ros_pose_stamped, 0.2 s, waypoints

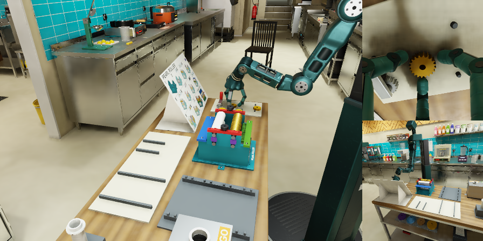R 421 268 23, 0 0 -100, -100 -9 0, 48, tips 0 -32 152, 28 16 152, -28 16 152. Base. Camera -646 1012 603, 82 -34 -47, -39 -92 -3
pose: {position: {x: 0.4206, y: 0.2685, z: 0.0234}, orientation: {x: -0.739, y: 0.673, z: -0.001, w: 0.000}}
gripper: {position: 0.0479}
thumb: {thumb_x: 0.0000, thumb_y: -0.0323, thumb_z: 0.1523}
index: {index_x: 0.0281, index_y: 0.0162, index_z: 0.1522}
middle: {middle_x: -0.0277, middle_y: 0.0160, middle_z: 0.1523}
base: {forward: 0.0000, left: 0.0000, turn_left: 0.000}

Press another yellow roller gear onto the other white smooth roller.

pose: {position: {x: 0.4205, y: 0.2682, z: 0.0226}, orientation: {x: -0.740, y: 0.673, z: -0.001, w: 0.002}}
gripper: {position: 0.0481}
thumb: {thumb_x: 0.0000, thumb_y: -0.0324, thumb_z: 0.1523}
index: {index_x: 0.0282, index_y: 0.0164, index_z: 0.1521}
middle: {middle_x: -0.0278, middle_y: 0.0162, middle_z: 0.1523}
base: {forward: 0.0007, left: 0.0000, turn_left: 0.000}
